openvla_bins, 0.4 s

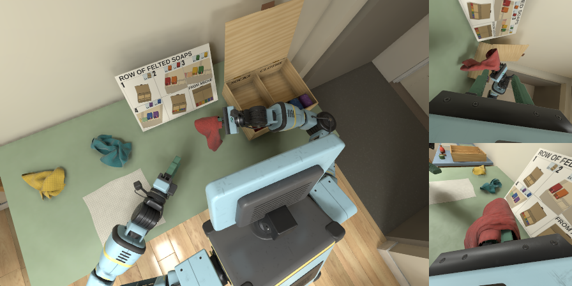R -24 -82 933, -95 11 30, -13 -99 -2, 4. L -138 72 808, 41 -80 44, 17 -41 -90, 51. Base. Camera 1868, 10 -30 -95

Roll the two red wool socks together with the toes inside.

128 128 128 128 128 128 12 128 128 128 128 128 128 117 128 128 128
